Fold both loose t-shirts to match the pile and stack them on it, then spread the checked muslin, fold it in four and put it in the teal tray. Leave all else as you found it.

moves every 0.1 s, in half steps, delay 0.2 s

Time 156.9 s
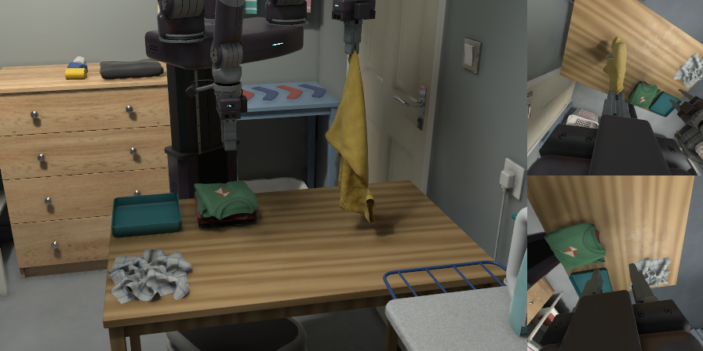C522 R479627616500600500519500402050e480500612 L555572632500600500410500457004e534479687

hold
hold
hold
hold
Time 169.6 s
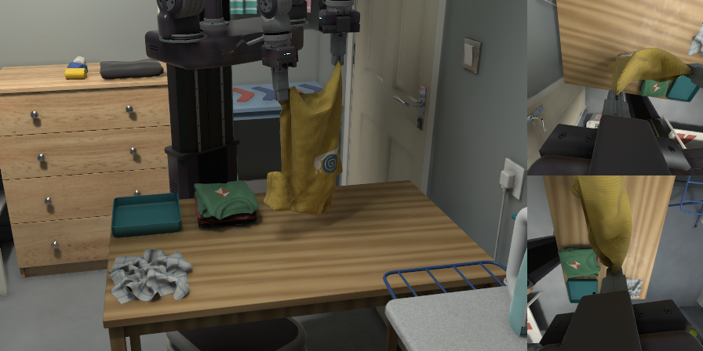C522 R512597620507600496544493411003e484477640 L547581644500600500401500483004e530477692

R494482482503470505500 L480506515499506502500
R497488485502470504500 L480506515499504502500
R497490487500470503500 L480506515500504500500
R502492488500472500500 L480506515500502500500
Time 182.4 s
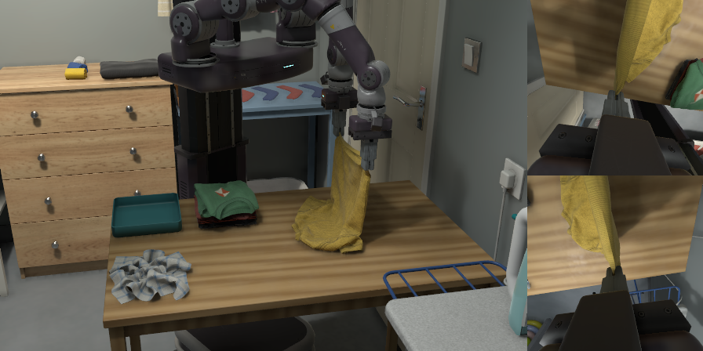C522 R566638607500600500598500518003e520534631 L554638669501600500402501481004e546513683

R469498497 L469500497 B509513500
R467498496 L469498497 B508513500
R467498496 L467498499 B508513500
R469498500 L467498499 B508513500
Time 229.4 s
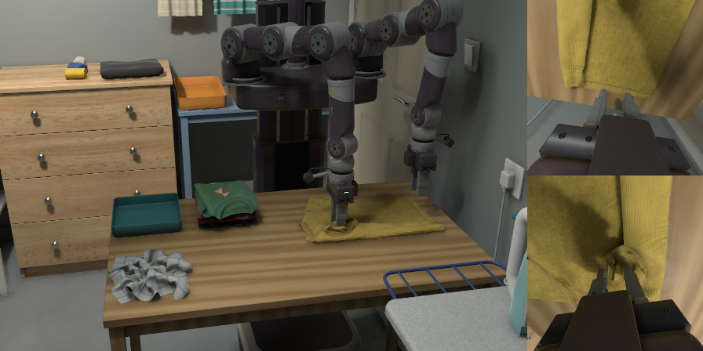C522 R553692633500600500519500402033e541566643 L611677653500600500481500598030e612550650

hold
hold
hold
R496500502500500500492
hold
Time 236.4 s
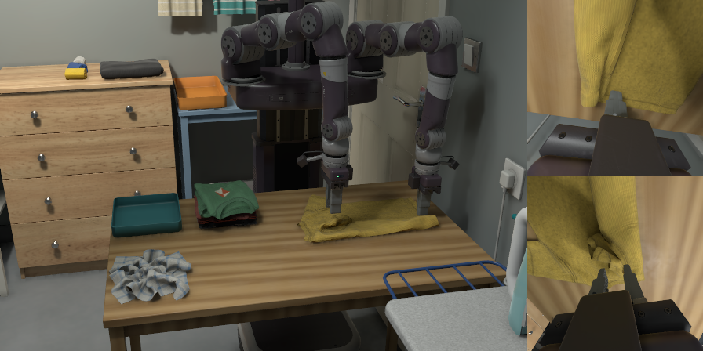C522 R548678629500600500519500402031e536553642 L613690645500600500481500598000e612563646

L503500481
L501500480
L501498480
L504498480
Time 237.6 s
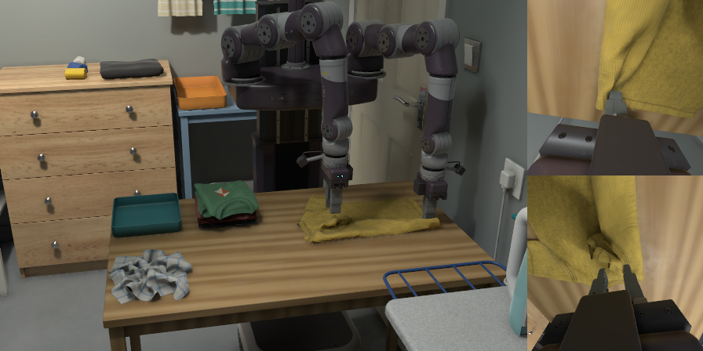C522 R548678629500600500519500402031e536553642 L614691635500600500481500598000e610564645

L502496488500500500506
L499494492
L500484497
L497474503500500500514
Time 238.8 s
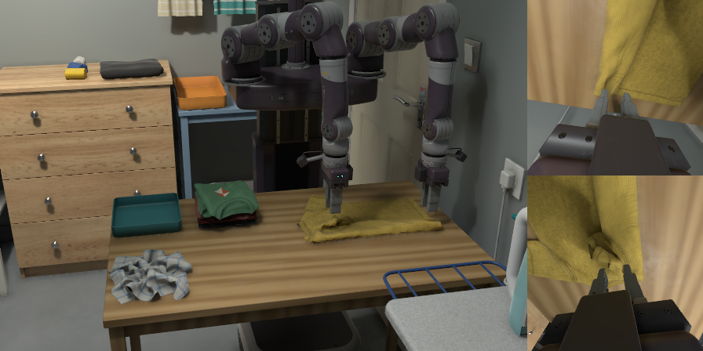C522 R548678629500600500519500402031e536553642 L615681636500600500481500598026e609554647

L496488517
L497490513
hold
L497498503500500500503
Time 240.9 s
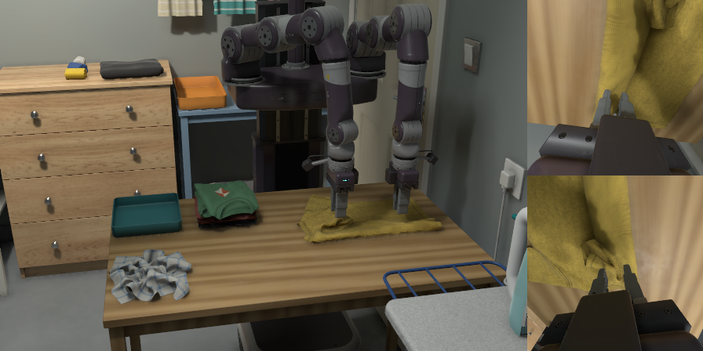C522 R552680625500600500519500402031e536556641 L593682631500600500481500598018e591555642

R504504495 L476530491498500499497
R504502498 L482524493
R503500500 L488518495
R500500500
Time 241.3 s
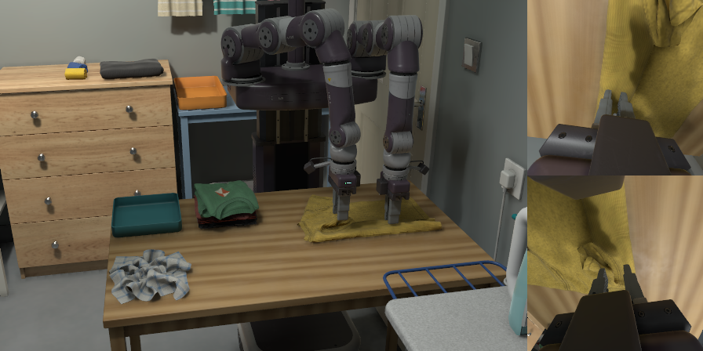C522 R553681624500600500519500402031e537557641 L587688629500600500481500598015e586561639

hold
L500498500
hold
hold
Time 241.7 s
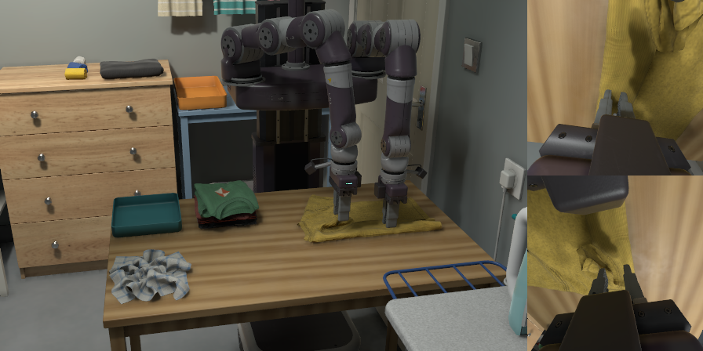C522 R553681624500600500519500402031e537558641 L586690628500600500481500598015e585564638

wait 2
L499500502
L499502502
hold
L499500502
L497500503
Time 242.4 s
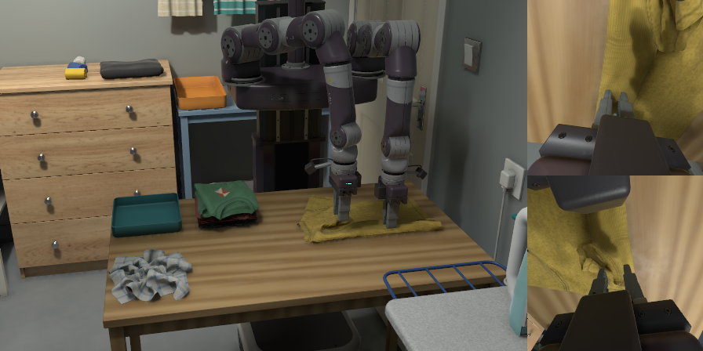C522 R553681624500600500519500402031e537558641 L586691628500600500481500598015e585564638

L497500503
L499502502
hold
L499500502
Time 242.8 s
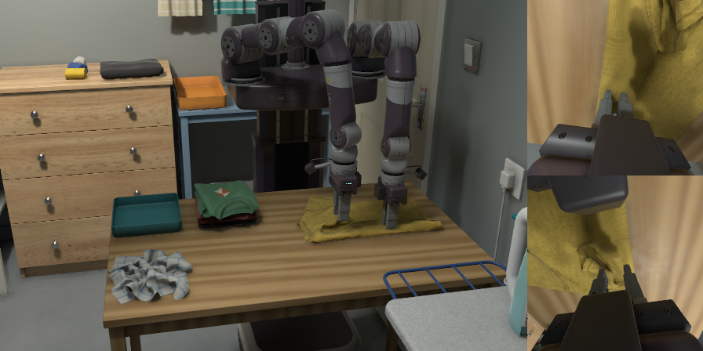C522 R553681624500600500519500402031e537558641 L586691628500600500481500598015e585565638

L499500502
hold
L499500502
hold
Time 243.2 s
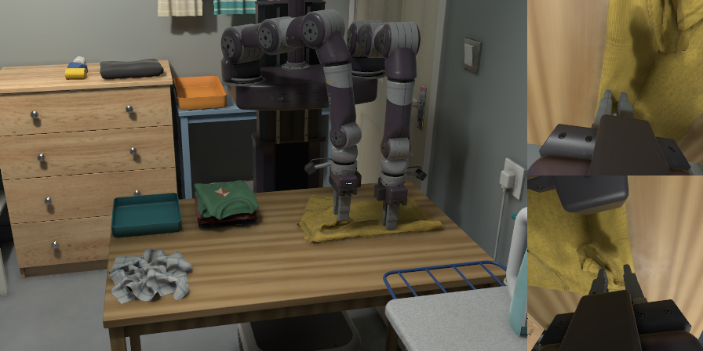C522 R553681624500600500519500402031e537558641 L586692628500600500481500598015e585565638

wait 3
L499500502
hold
L499500502
L499502502
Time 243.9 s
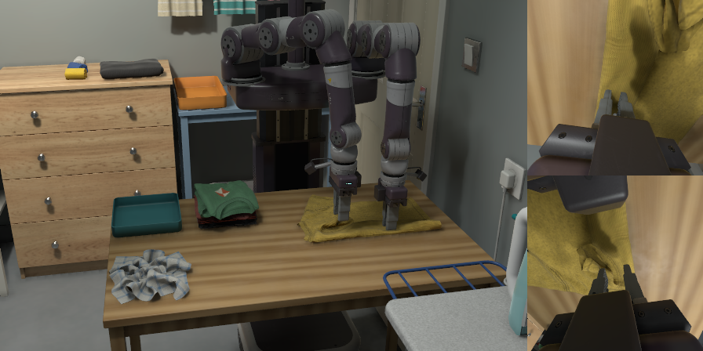C522 R553681624500600500519500402031e537558641 L586692628500600500481500598015e585566638

hold
hold
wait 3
R492508494500500500484 L499500502
R488518487500500500469
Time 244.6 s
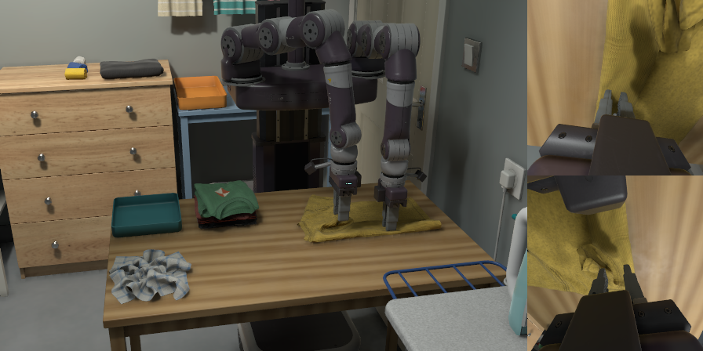C522 R553681624500600500519500402031e537558641 L586692628500600500481500598015e585566638

R486526488 L499500502
R488528493
R490530499
R495526503
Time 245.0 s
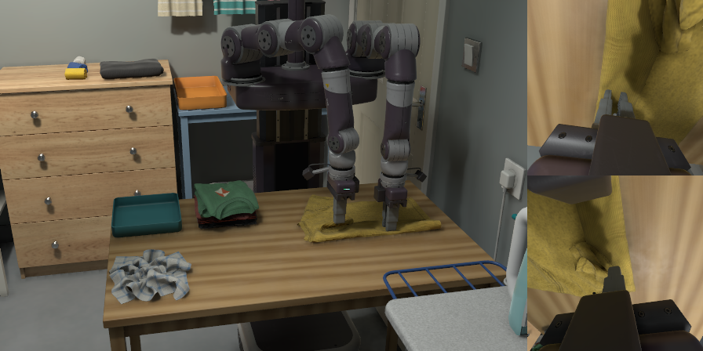C522 R551685622500600500519500402000e536562639 L586693628500600500481500598015e585566638

R496514505 L499500502
hold
R499500502
L499500502
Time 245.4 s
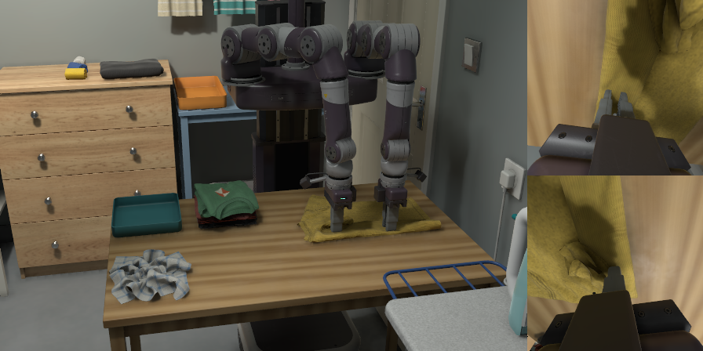C522 R550691621500600500519500402000e536567638 L586693628500600500481500598015e585566638

R499498502
R496498507
R495498512
R493498518
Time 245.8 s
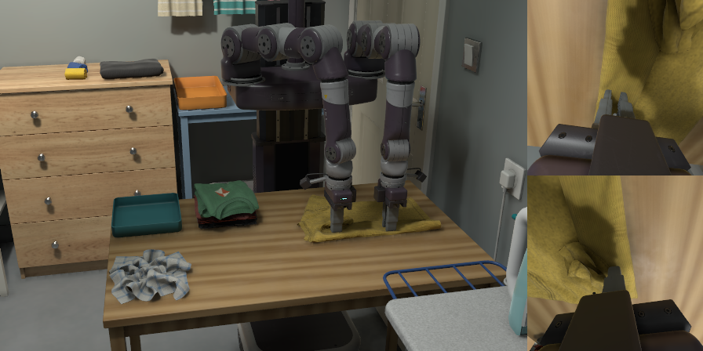C522 R550691621500600500519500402000e536567638 L586693628500600500481500598015e585566638

R492500522
R492500525
R491498526
R488498527
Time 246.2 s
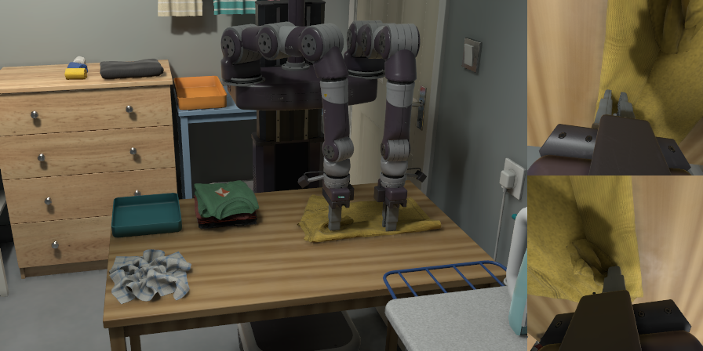C522 R549691625500600500519500402000e536566638 L586693628500600500481500598015e585566638

R488498527
R490498528
R490498528
R491498524
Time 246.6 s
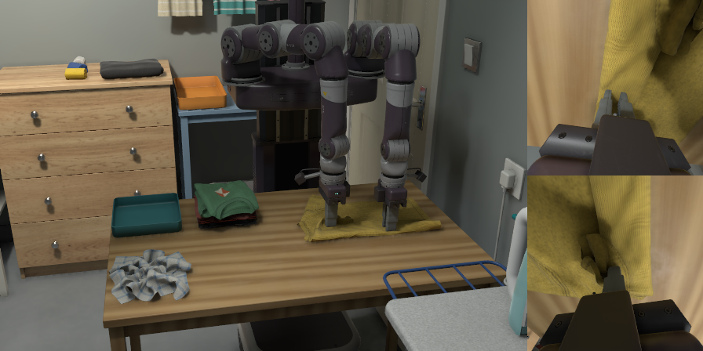C522 R547691630500600500519500402000e537565640 L586693628500600500481500598015e585566638

R489500522e497500513
R490500521 L499502502
R494498513 L499500502
R496498507e488502514
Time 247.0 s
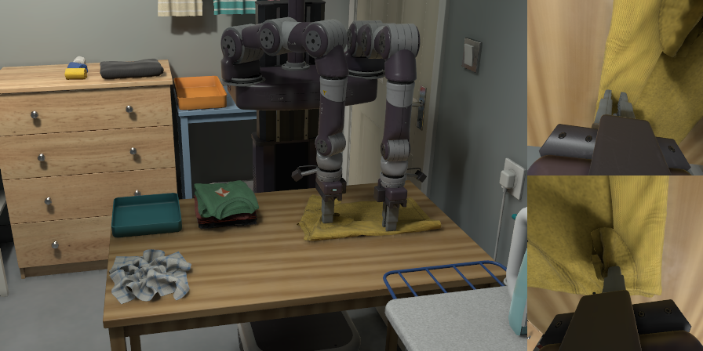C522 R545691636500600500519500402000e539564641 L586693628500600500481500598015e585566638

Re483504517
hold
L499500502
hold
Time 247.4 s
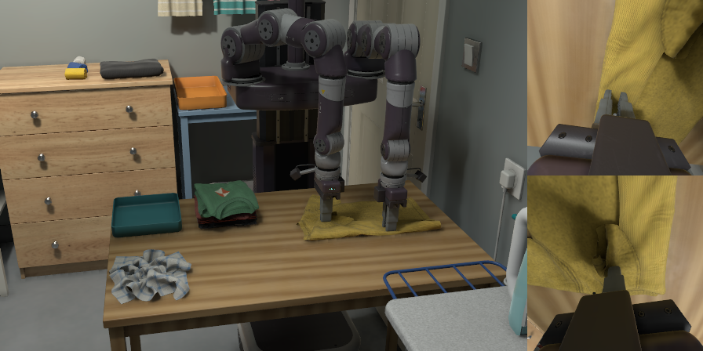C522 R544691637500600500519500402000e537564644 L586693628500600500481500598015e585566638

R497498503500500500510e494500508
R496488507500500500509e493492512
R494478513500500500510e495480512
R495468519e497470516 L499502502
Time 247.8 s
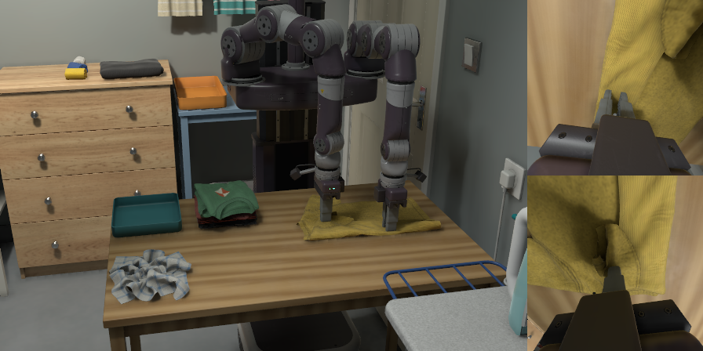C522 R544691638500600500519500402008e537564645 L586693628500600500481500598015e585566638

R496462520500500500510
R498462522 L499500502
R498462524500500503506
R499466520
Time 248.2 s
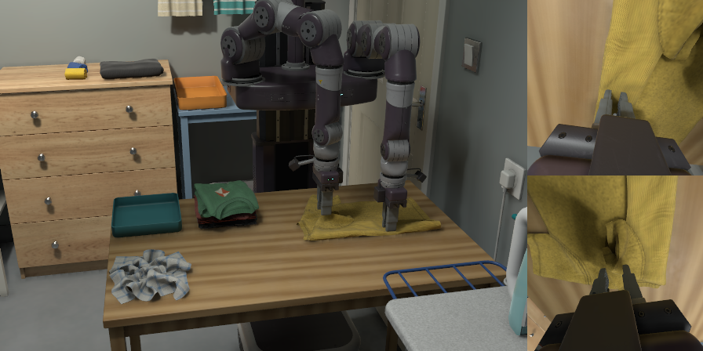C522 R543684641500600500519500402028e536558648 L586693628500600500481500598015e585566638

R500476516
R499488510
hold
R499498502
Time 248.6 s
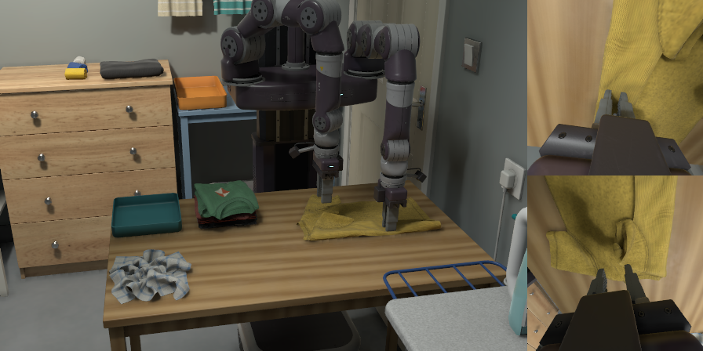C522 R543677645500600500519500402034e536551652 L586693628500600500481500598015e585566638

hold
hold
hold
L500492503
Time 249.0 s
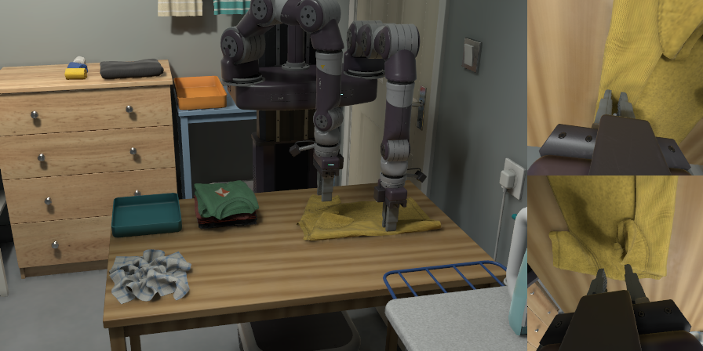C522 R543677646499600500519500402034e535551653 L586693628500600500481500598015e585566638

L500484503
L502474501
L503468503501500498503
L505474504
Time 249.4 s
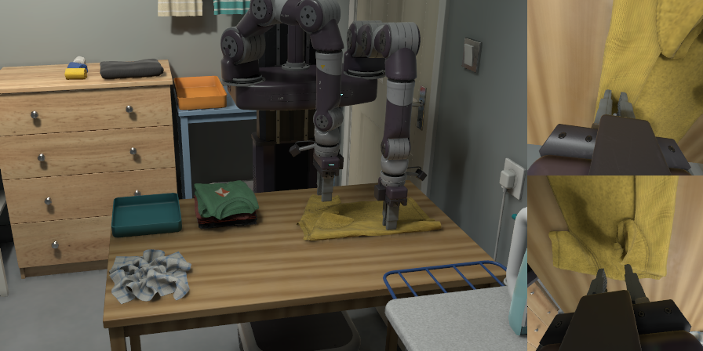C522 R543677646499600500519500402034e535551653 L586691628500600500481500598015e585565638

L507484504
L512488510
L514490514500500500504
L514492514
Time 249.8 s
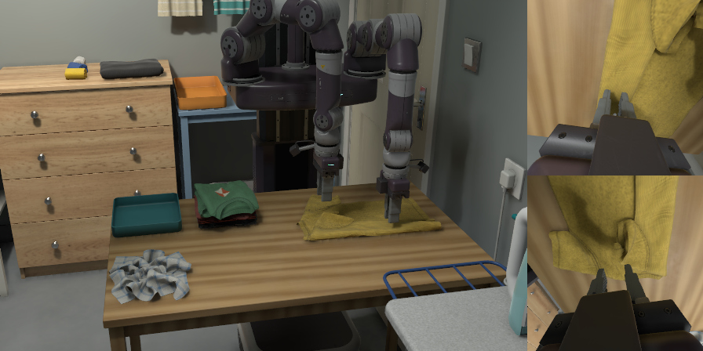C522 R543677646499600500519500402034e535551653 L588686629500600500481500598018e586560639

L512494513
L512494510
L516494516500500500503
L522494526
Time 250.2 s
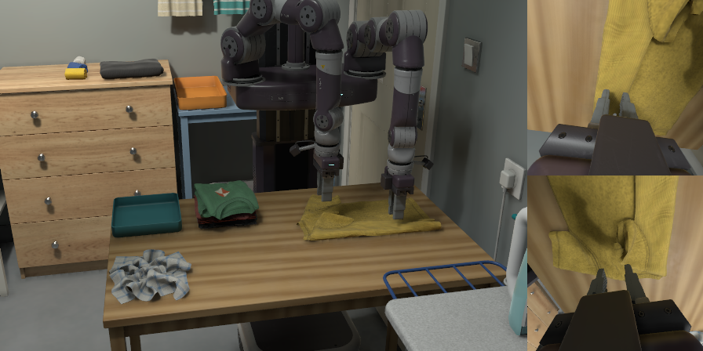C522 R543677646499600500519500402034e535551653 L591685632500600500481500598022e589558640

L530496533500500500503
L535496540
L536494541500500497500
L539496543
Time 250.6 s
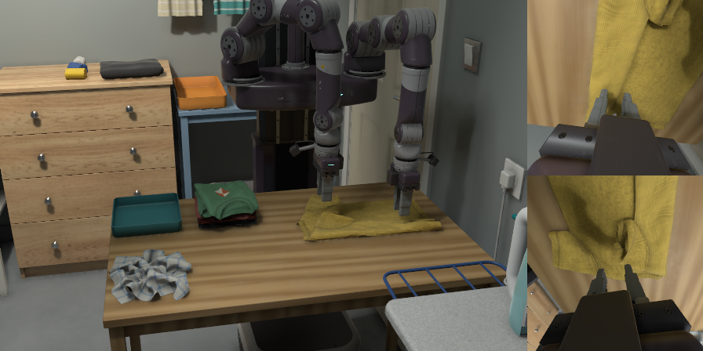C522 R543677646499600500519500402034e535551653 L596684637499600500481499598028e595557642

L538498545500500500504
L536496544
L532496537
L524498528
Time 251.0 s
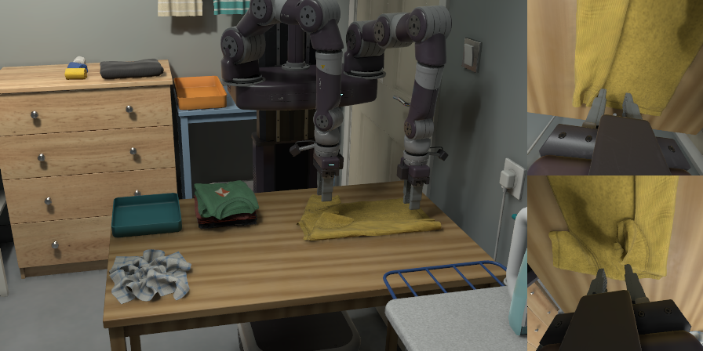C522 R543677646499600500519500402034e535551653 L605683646500600500481500598032e606556645

L516498518
L505498509e497500516
hold
Le488500511
